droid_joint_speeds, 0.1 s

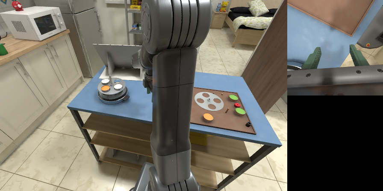R joints -36 26 93 0 61 85, 452 201 115, 0 0 -100, -76 -65 0, 66. Torso joints 406. Base. Camera -91 32 616, 70 28 -66, 37 -93 0

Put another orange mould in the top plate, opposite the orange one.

[0.55, 0.03, 0.13, 0.04, -0.17, -0.65, 0.40, 0.000, 0.000, 0.000, 0.00]
